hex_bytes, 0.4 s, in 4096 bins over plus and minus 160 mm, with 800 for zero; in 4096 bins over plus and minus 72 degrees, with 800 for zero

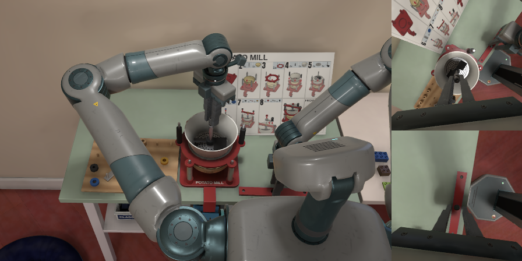R 273 1097 697, 0 100 0, -3 0 -100, 37. L 61 901 813, 0 100 0, 64 0 -77, 19. Base. Camera 1131, 1 76 65, 100 -1 0

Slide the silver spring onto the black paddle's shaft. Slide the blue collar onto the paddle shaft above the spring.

800800800800800800B6C8067FE99F800800800EEF800800800
